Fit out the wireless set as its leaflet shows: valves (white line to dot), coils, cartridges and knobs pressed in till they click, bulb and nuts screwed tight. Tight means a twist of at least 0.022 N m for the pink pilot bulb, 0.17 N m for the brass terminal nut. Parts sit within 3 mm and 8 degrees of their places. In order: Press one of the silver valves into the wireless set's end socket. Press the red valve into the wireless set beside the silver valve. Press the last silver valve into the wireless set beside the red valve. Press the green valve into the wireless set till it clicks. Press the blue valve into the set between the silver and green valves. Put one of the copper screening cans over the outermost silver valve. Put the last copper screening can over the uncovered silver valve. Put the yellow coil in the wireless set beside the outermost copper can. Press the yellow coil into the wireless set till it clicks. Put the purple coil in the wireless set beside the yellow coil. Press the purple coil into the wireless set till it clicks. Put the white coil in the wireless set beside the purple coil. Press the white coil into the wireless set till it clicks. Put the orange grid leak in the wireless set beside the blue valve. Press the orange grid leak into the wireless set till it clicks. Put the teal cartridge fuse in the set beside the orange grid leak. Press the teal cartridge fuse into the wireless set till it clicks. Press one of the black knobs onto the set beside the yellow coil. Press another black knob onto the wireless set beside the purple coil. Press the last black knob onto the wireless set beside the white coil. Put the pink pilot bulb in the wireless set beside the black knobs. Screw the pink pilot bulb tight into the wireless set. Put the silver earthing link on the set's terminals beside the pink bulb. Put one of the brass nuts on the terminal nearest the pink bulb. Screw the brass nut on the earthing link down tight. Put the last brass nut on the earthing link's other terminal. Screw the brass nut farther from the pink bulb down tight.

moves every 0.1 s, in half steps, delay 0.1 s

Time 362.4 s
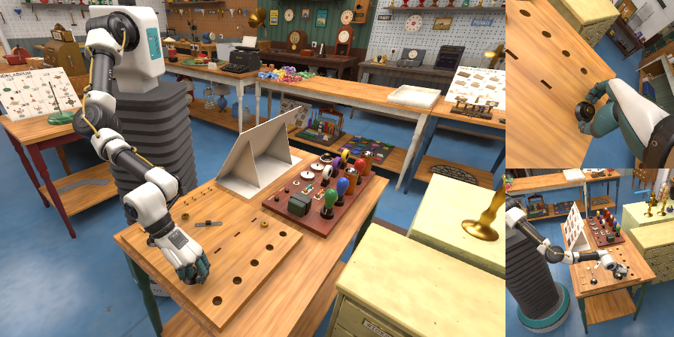C531 R463643358499600500587501451047t515516624i524578625m506578625r490540566l479539559e390569426

Ri500496500m501495500
Rt500504500i500497500m501495500
Ri500497500m500495500
Rt500504500i500496500m500495500
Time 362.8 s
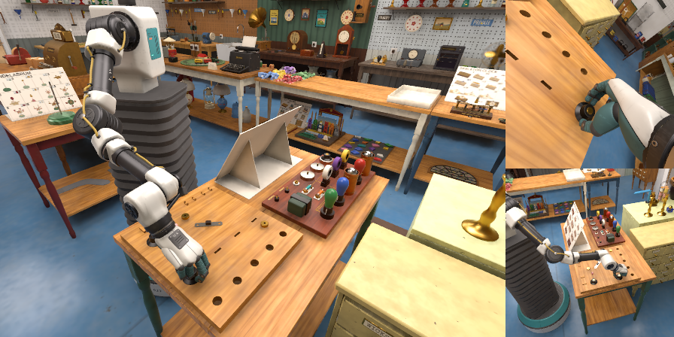C531 R463642358499600500587501451036t515521624i524573625m507571625r490540566l479539559e390569426

Rt500504500m500495500
Rt500504500i500497500m500495500
Rt500501500i500497500m499500500
Rt500499500i500497501m500501500
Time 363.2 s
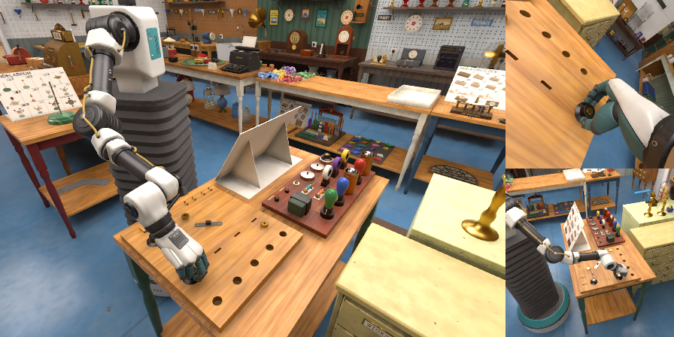C531 R463642358499600500587501451028t515524624i524569625m507566626r490540566l479539559e390569426

Ri500497501
Ri500496500
Ri500494500
Ri500494500
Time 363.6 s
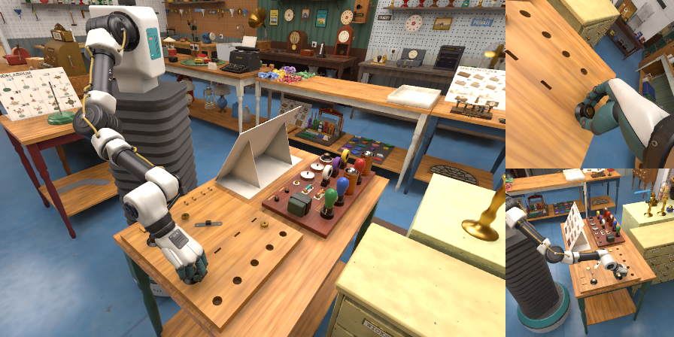C531 R463642358499600500587501451027t515524624i524565626m506567626r490540566l479539559e390569426

Rt500502500i500499500m500499500
Rt500507499i499499499m500497499r500500499
Rt501511498i499497498m500496498r500500497l500500498
Rt501509498l501500497
